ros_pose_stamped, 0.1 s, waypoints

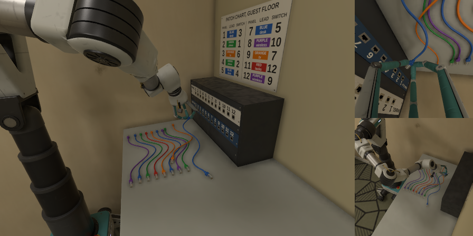R 641 78 920, 39 45 -81, -73 68 3, 7, tips 0 -21 198, 4 1 199, -4 1 199. Base. Camera 395 -685 1262, 22 89 -40, 96 -27 -6
pose: {position: {x: 0.6405, y: 0.0779, z: 0.9197}, orientation: {x: -0.374, y: 0.874, z: 0.136, w: 0.279}}
gripper: {position: 0.0068}
thumb: {thumb_x: 0.0000, thumb_y: -0.0210, thumb_z: 0.1984}
index: {index_x: 0.0041, index_y: 0.0014, index_z: 0.1992}
middle: {middle_x: -0.0040, middle_y: 0.0006, middle_z: 0.1993}
base: {forward: 0.0000, left: 0.0000, turn_left: 0.000}

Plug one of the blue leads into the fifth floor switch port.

pose: {position: {x: 0.6563, y: 0.0586, z: 0.9394}, orientation: {x: -0.226, y: 0.907, z: 0.094, w: 0.342}}
gripper: {position: 0.0111}
thumb: {thumb_x: 0.0000, thumb_y: -0.0134, thumb_z: 0.1960}
index: {index_x: -0.0093, index_y: -0.0055, index_z: 0.1930}
middle: {middle_x: 0.0100, middle_y: -0.0054, middle_z: 0.1932}
base: {forward: 0.0000, left: 0.0006, turn_left: 0.000}
